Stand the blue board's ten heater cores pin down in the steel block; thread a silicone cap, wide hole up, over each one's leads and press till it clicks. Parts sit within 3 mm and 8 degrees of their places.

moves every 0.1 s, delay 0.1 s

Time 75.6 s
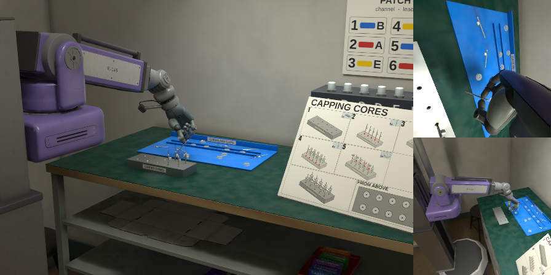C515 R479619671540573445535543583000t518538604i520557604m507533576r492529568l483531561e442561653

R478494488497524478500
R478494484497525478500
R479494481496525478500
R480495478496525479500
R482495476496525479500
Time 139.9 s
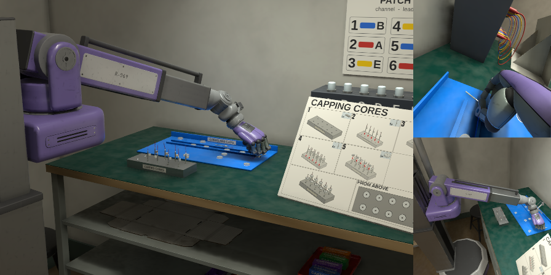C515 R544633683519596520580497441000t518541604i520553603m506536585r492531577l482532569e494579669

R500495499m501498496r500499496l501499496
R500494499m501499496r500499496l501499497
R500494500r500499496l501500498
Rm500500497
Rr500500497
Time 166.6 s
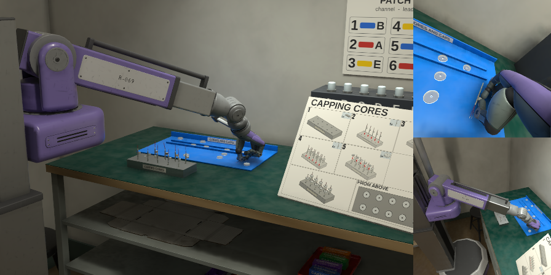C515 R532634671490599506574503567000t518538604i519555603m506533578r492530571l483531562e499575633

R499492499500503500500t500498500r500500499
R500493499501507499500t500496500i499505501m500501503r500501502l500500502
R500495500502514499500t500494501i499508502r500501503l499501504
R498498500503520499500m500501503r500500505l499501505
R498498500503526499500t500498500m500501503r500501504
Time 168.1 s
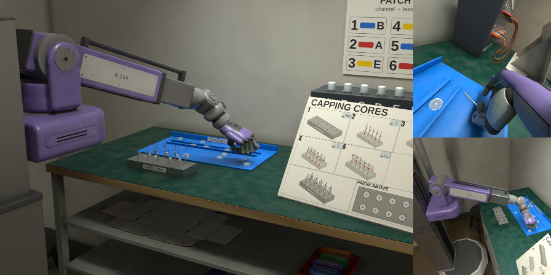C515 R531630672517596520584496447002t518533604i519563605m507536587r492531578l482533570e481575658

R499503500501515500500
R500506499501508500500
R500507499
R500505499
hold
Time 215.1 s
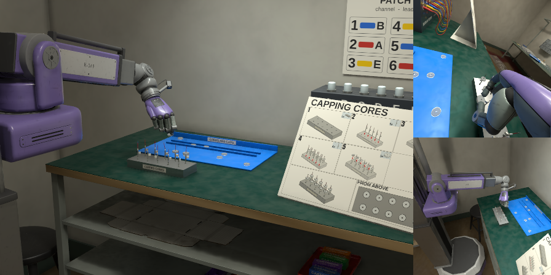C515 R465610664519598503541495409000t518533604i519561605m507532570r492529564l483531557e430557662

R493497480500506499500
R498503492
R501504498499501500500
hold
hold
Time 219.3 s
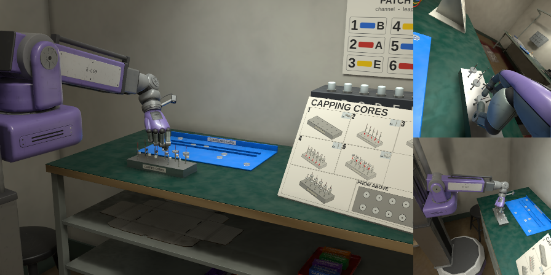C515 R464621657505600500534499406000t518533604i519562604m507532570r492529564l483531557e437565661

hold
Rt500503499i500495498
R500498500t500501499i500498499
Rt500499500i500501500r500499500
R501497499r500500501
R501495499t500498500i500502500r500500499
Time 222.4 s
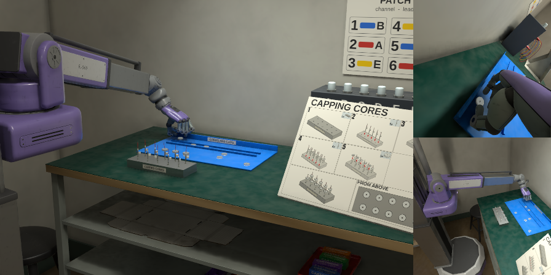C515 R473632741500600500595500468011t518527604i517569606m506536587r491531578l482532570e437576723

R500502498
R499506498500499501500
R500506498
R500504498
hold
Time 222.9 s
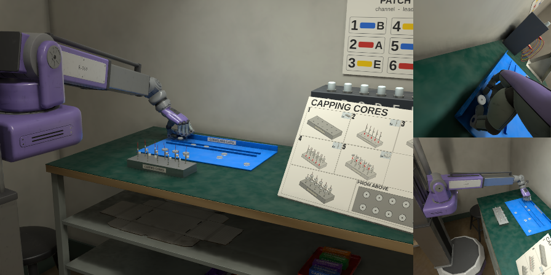C515 R472635741500600500595500469011t518527604i518568605m506536587r491531578l482532570e438578723

R500501499
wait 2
Rt500504499i500497500
Rt500505499i500496500
Rt500505500
Ri501496500
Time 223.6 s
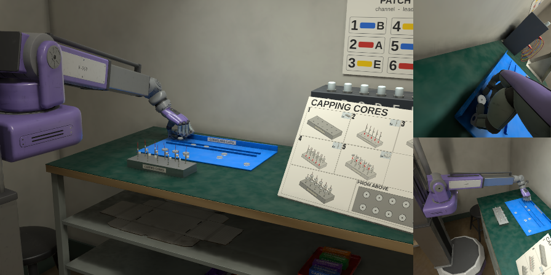C515 R473635741500600500595500469005t518531604i518565604m506536587r491531578l482532570e438578723

Ri501496500
Rt500497500i500500501
Rt500500499i500499500m500499499r500500498l501500499
Rt500502498i500498499m500498496r500499496l501499496
Ri500497499
R500498499t500503499i500496499m500498496r500499496l501499496
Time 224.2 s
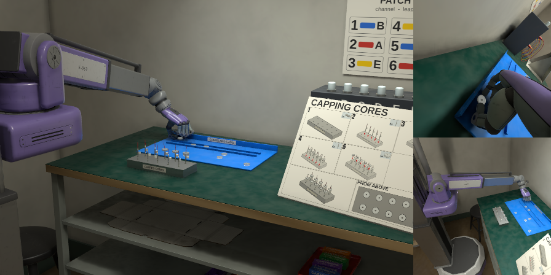C515 R472635741500600500595500469003t518531603i518563604m506535585r492531576l482532568e438578723

R500497499t500503499m500498496r500499496l501499496
R500497499i501496499m500498496r500499496
R500498499t500504499i500496499m500499496r500499496l501500497
Rt500505499i501496499m500499496r500499496l501500497
Ri501495498m500499496r500499496l501500497
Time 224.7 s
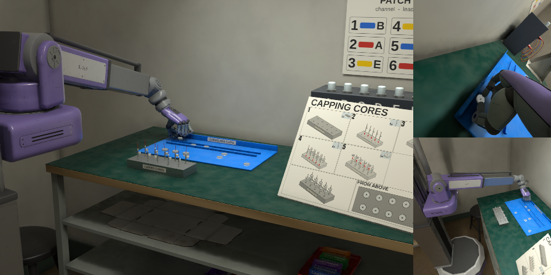C515 R472634741500600500595500469000t518533604i519561604m506533579r492529571l483531562e437577723

Rt500505498m500499496r500499496l501500497
Rm501499496r500499496l501500497
R501498499
R501494499m500500497r500500497
R500491496500501500500
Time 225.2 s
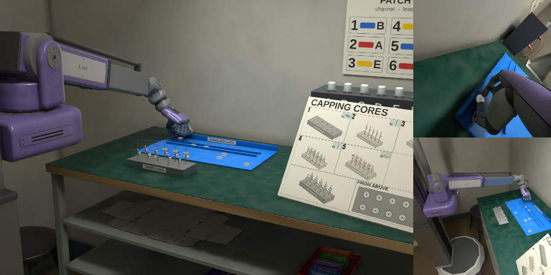C515 R472634741499600500595500469000t517533604i519561604m507531573r492528566l483530558e438577723

R500489491500503500500
R499488480500506499500m500501498r500501497
R499488466500510499500
R498487452500515500500
R498485442500518500500
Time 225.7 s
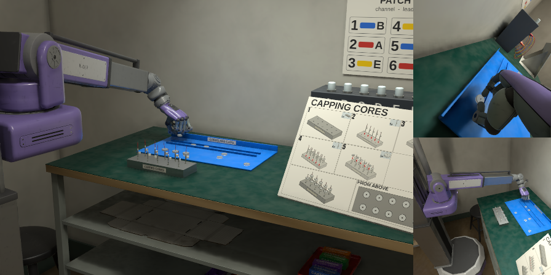C515 R472629731500600500591500458000t517533604i519561604m507532570r492529565l483531557e437572713

R498484437500519499500
R498484435500520499500
R498484436500520500500
R498484436499520500500
R498484435499521500500
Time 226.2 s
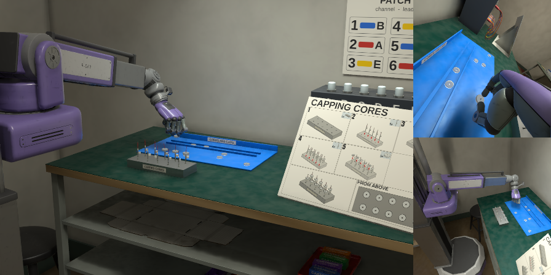C515 R470621698501600501571500429000t517533604i519561604m507533570r493529564l483531557e438564689

R498484436499520500500
R498484435499520499500
R497484435499521499500
R498485437499520500500
R499485440499519500500
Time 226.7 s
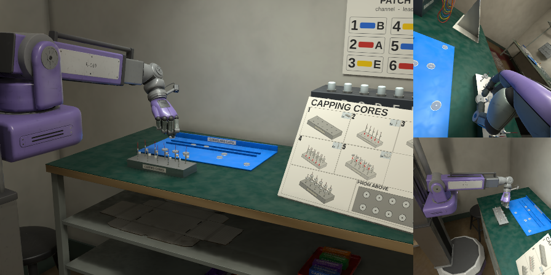C515 R468612664503600500540499408000t517533604i519561604m507533570r493529564l483531557e441557664

R499487447499517500500
R498491459499513500500
R499497474499508500500
R500503488499504500500
R501505496
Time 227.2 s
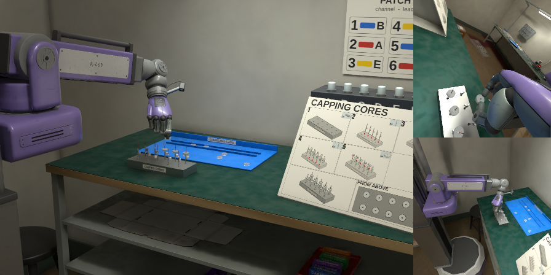C515 R467608643503600499518499402000t517533604i519561604m507533570r493529564l483531557e443554649

hold
hold
hold
R500500500
R500503500501500500500
R500504500502500501500
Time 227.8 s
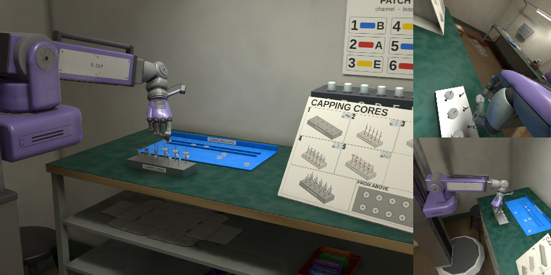C515 R467610642503600499517499402000t517533604i519561604m507533570r493529564l483531557e443555650

R501504500502500501500
R501505500502500501500
R500505500502500501500
R500504500
R500503500
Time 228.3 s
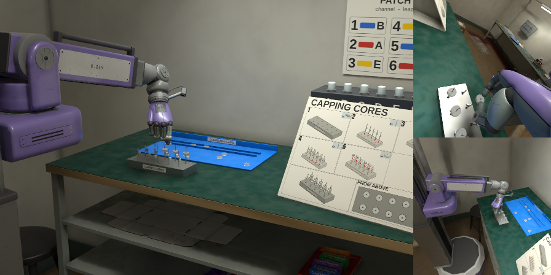C515 R467613643501600502517502402000t517533604i519561604m507533570r493529564l483531557e444557649

R500503499
R500502499
R501501499
R502501500
R502500501
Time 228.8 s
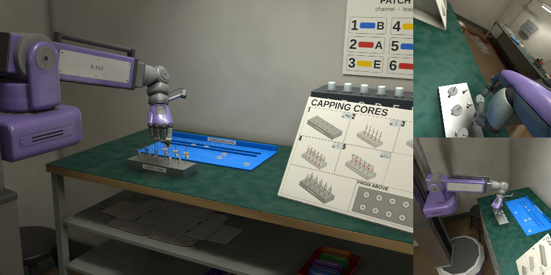C515 R468614643501600502517502402000t517533604i519561604m507533570r493529564l483531557e444558649

R502499501
R502499500
Rt501505497
hold
hold
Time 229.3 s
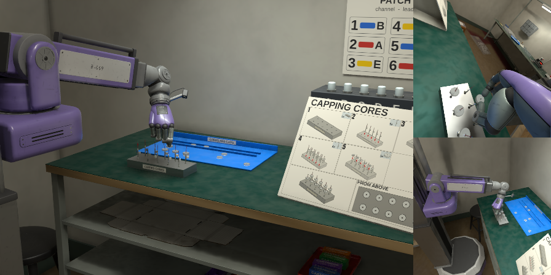C515 R468614643501600502517502402000t518534604i519561604m507533570r493529564l483531557e445558649

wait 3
R500500499
hold
R500501499
R500502499
hold
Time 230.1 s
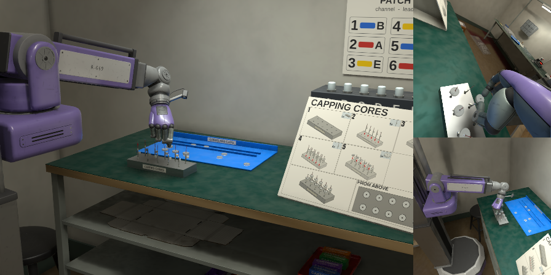C515 R468615643501600502517502402000t518534604i519561604m507533570r493529564l483531557e445558649

hold
R500500500
R499504500
R499509499
R499511499
R499510499
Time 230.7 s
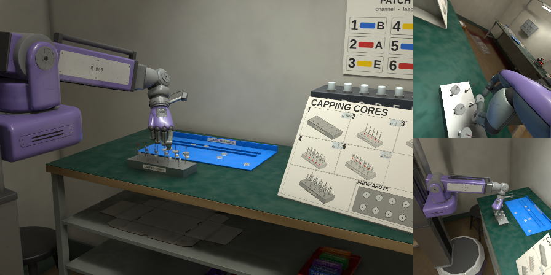C515 R468617643501600502517502402000t518534604i519561604m507533570r493529564l483531557e445561649

R498508499
R499506500
R500505500501500500500
R500505499
R500503499
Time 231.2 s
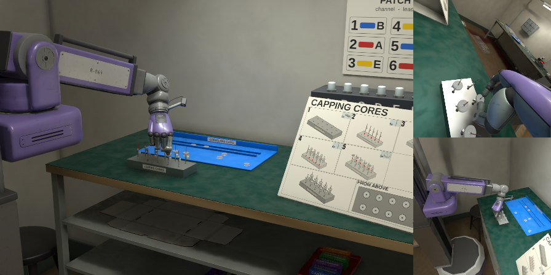C515 R467621643501600503517502402000t518534604i519561604m507533570r493529564l483531557e444563649

hold
R500501500
R500499500
hold
hold
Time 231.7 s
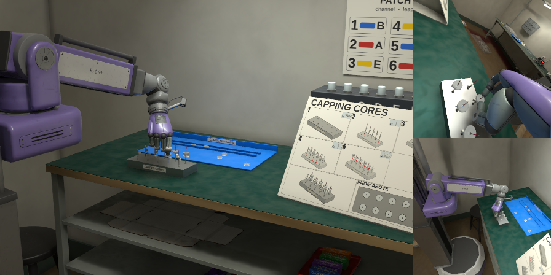C515 R467621643501600503517503402000t518534604i519561604m507533570r493529564l483531557e444563649

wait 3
R500500500
hold
hold
Rt500503498i500496499l500501500
R501499500t500501499i500499499r500500499l500501500
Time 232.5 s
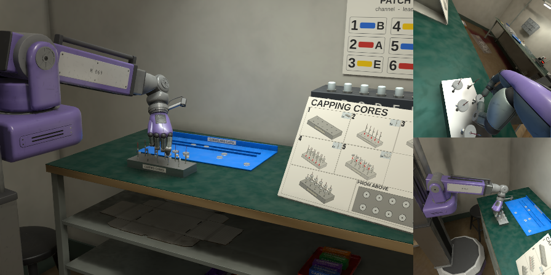C515 R467621643501600503517502402000t518534604i519561604m507533570r493529564l483531557e444563649

Rt500499500i500501500r500500501l500500501
R500498499r500500501l500499501
R500495499t500498500i500501500
R500491499t500497500i500503501m500500505r500500503l500500504
R500484499t500494501i499506501m500502509r499500503l500500505
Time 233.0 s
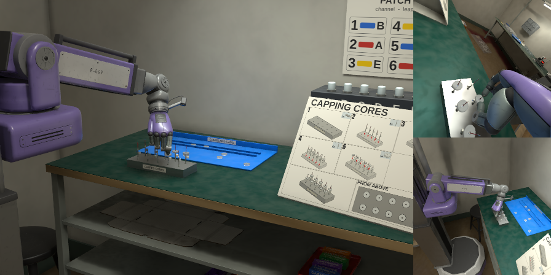C515 R467620643501600503517503402000t518532604i519562604m507533570r493529565l483530557e444562649

R500477500500499501500i499506501m500502509r499502509l500501508
R501476501500497504500t499496500m499503509l500500504
R501479503500493507500t499499499m499502507r499501506l500500505
R501488506500487512500m500501506r500501503l500501506
R502495509501482517500m500501504r500501503l500502506
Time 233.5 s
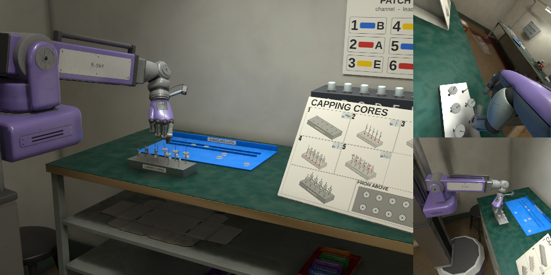C515 R467609645493600503524504403011t517526604i518569605m506535583r491530575l482531565e446553650

R503498511501479520500l500501502
R503498511502477520500l500501502
R503499511503476521500
R502499511503476521500
R503499512504476520500
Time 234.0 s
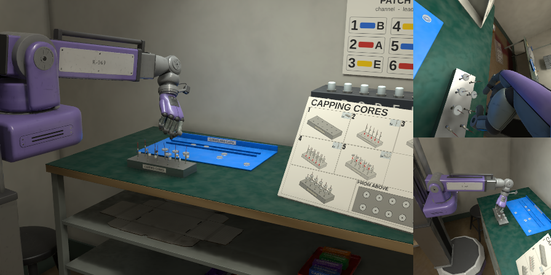C515 R467608650457590496556523421011t517527604i518569605m506536586r492532578l482532570e456551654

R502498512505476519500
R502498511505476519500
R502499511506476519500
R503499512507475518500
R503499512507475518500
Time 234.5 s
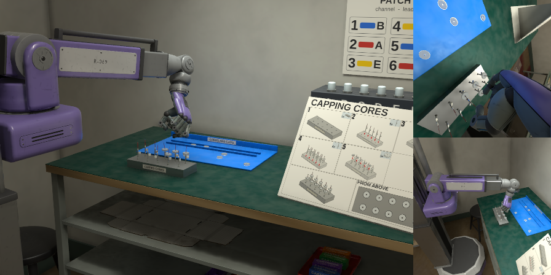C515 R467607657433571478572553455011t517527604i518569605m506536586r492532578l482532570e465551659

R502499512507475517500
R502499512508475517500
R502499512509475517500
R502499512510475516500
R502499512511474515500
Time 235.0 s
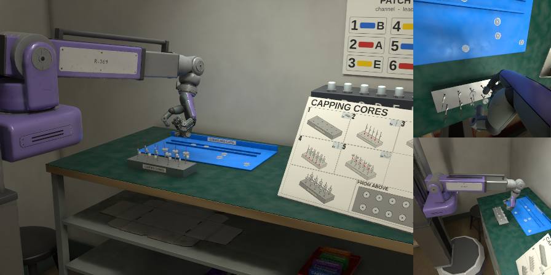C515 R469606663430554454562578497011t517527604i518569605m506536586r492532578l482532570e472552665

R501499512512474515500
R501499512512474514500
R501498512513474513500
R501498512515474511500
R501499511516474510500
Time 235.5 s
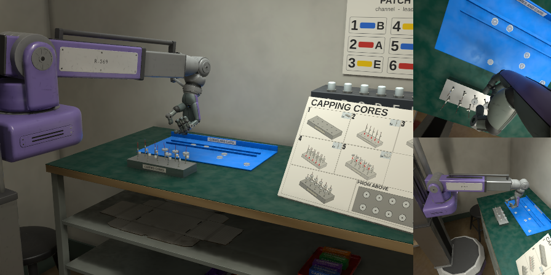C515 R470605669445551434531586540011t517527604i518569605m506536586r492532578l482532570e476552670

R501499511516474508500
R501498512517474506500
R501498512519474504500
R501498512520474502500
R501498512520474500500m500500501
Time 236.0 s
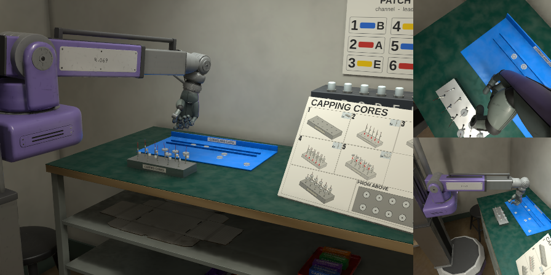C515 R472606676472568432493569572011t517527604i518569605m506536586r492532578l482532570e474550670

R501498512521474498500
R501498511521475496500
R500497511520475494500
R500497511519475494500
R501498511516474496500
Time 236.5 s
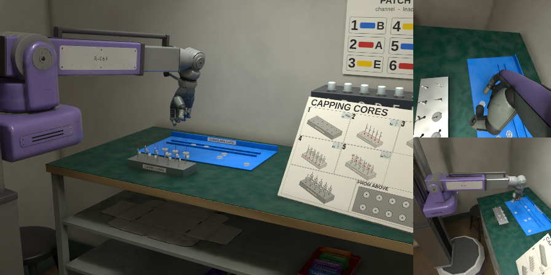C515 R473605684506590456459542581011t517527604i518569605m506536587r492532578l482532570e469547665

R501499511512472499500
R501499511507471503500
R501499511504469507500
R501498512503468510500
R501498512504466511500
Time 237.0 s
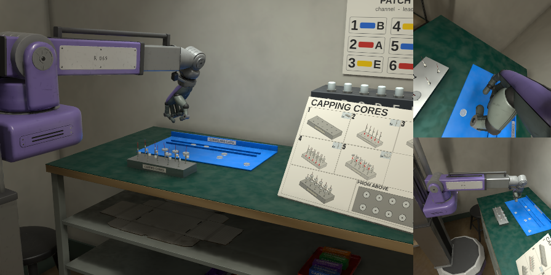C515 R474605691518596480420526554011t517527604i518569605m506536587r492532578l482532570e475548672

R501499511506467512500
R501502510507470513500
R501505509506474512500
R500507506505481509500
R500507503504488506500
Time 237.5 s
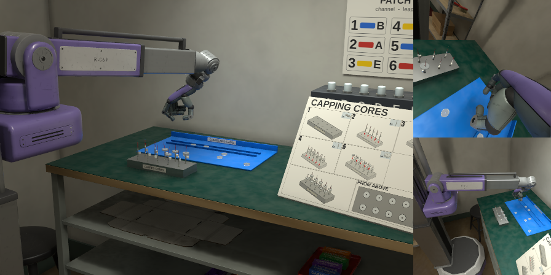C515 R474607698503600497400504504011t517527604i518569605m506536587r492532578l482532570e485553683

R500504501
hold
R500499499500500500500
hold
B500499500
B496491500
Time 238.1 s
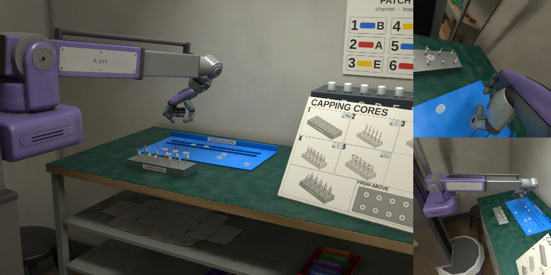C515 R474609699500600500400500497011t517527604i518569605m506536587r492532578l482532570e486555684

B490479500
B485469500
B485469500
B490480500
hold
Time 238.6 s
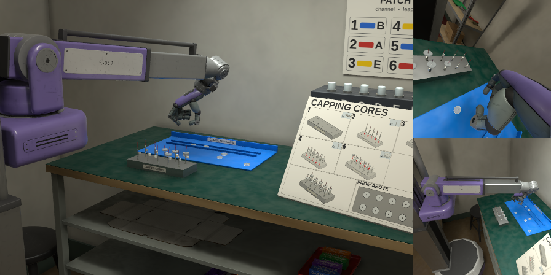C515 R481608686500600500400500497011t517527604i518569605m506536587r492532578l482532570e493555672

hold
hold
hold
hold
R500507499
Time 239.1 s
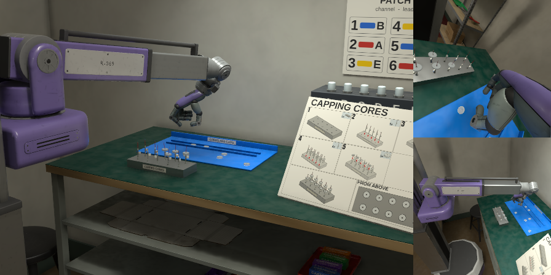C515 R481609686500600500400500497011t517527604i518569605m506536587r492532578l482532570e493555672

R500517499
R500531498
R501542498
R501541498
R500532499
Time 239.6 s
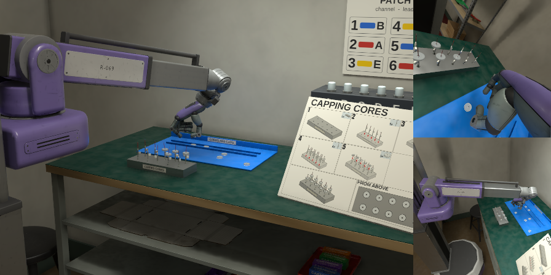C515 R481624686500600500400500497011t517527604i518569605m506536587r492532578l482532570e493570672

R500521499
R500512499
R500505498
hold
R500499499
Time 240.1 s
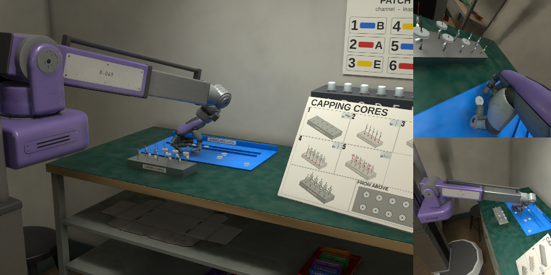C515 R481632686500600500400500497011t517527604i518569605m506536587r492532578l482532570e493576672

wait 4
R499498499
hold
hold
hold
R500503500
R499506500
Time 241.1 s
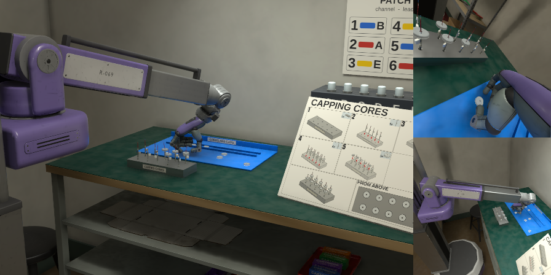C515 R481632686500600500400500497011t517527604i518569605m506536587r492532578l482532570e493576672

R499506499
R500505499
hold
hold
Rt500502500i500499501
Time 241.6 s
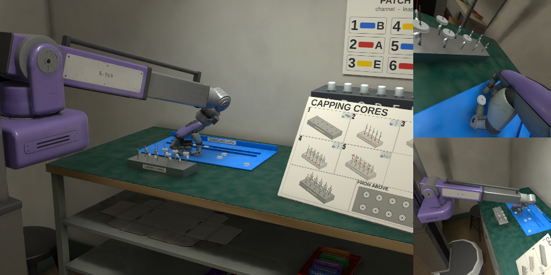C515 R481635686500600500400500497011t517527604i518569605m506536587r492532578l482532570e493578672

Rt500505500i500496500
hold
Ri500496500
Rt500502500i500496500
Ri500496500
Rt500497499i500500501
Rt500500498i500498499m500500498r500499499
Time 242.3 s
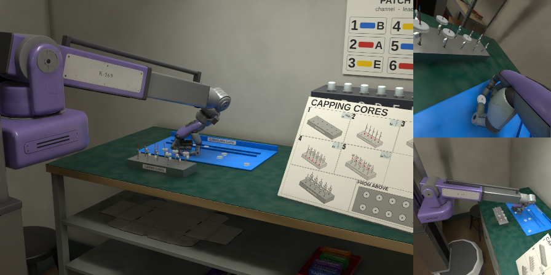C515 R481635686500600500400500497004t517531604i518564605m506536587r492532578l482532570e493578672

Rt501502498i501497498m500498496r500499496l501499497
R500499499t501504499i501495498m500498496l501499496
R500498499i501496499m500498496r500499496l502499496
R500497499t500503499m500498496r500499496l501499496
R500497499t500504499i500497499m500498496r500499496l501500496
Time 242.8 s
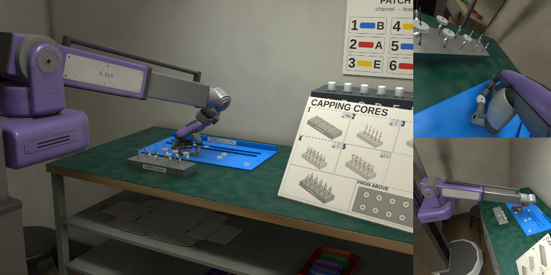C515 R481635686500600500400500497001t518532603i519561604m506534582r492530574l483531566e493578672

Rt500504499i500497499m500499496r500499496l501500497
Rt500505499i501495498m500499496r500499496l501500497
Rm500499496r500499496l501500497
Rm500499496r500499496l501500497
Rt500505497m500499496r500499496
